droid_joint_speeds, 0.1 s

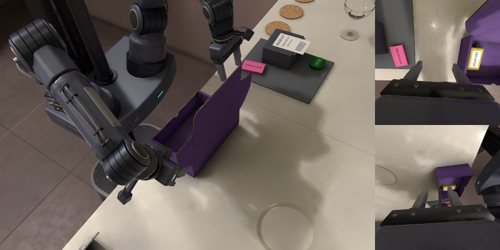R joints -9 27 -31 81 25 81 69, 488 -248 184, -1 53 -85, -100 6 5, 50. L joints -23 13 -12 117 -26 45 24, 414 173 124, 21 -3 -98, -6 -100 1, 78. Torso joints 494. Base. Camera 833 -559 940, -40 46 -79, 82 56 -10

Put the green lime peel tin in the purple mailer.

[0.00, 0.00, 0.00, 0.00, 0.00, 0.00, 0.00, 0.55, 0.50, 0.18, -0.13, -0.47, 0.24, 0.04, -0.73, 0.26, 0.000, 0.000, 0.000, 0.00]
